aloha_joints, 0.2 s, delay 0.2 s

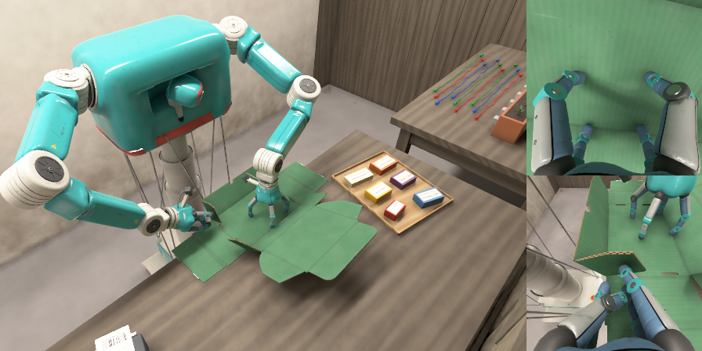R joints 79 52 -126 112 57 15 138, 325 -108 841, -2 80 -60, 72 -40 -56, 0, tips 0 22 111, 18 0 131, 0 25 130, -18 0 130. L joints 62 25 -79 86 -114 77 -139, 420 76 795, 1 -1 -100, -84 54 -1, 99, tips 0 56 123, 57 0 123, 0 -56 123, -57 0 123. Torso joints 489. Base. Camera 992 -467 1676, -55 50 -67, 69 73 -2
[1.084, 0.445, -1.381, 1.501, -1.992, 1.340, -2.418, 0.79, 0.000, 0.056, 0.123, 0.057, 0.000, 0.123, 0.000, -0.056, 0.123, -0.057, 0.000, 0.123, 1.382, 0.903, -2.204, 1.956, 0.988, 0.258, 2.404, 0.00, 0.000, 0.022, 0.111, 0.018, 0.000, 0.131, 0.000, 0.025, 0.130, -0.018, 0.000, 0.130, 0.489, 0.000, 0.000, 0.000]

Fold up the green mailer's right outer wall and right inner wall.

[1.062, 0.427, -1.400, 1.465, -2.006, 1.315, -2.433, 0.79, 0.000, 0.056, 0.122, 0.051, 0.000, 0.125, 0.000, -0.056, 0.122, -0.040, 0.000, 0.124, 1.238, 1.053, -2.139, 1.991, 0.989, 0.293, 2.297, 0.00, 0.000, 0.023, 0.110, 0.017, 0.000, 0.131, 0.000, 0.022, 0.129, -0.018, 0.000, 0.130, 0.488, 0.000, 0.000, 0.000]
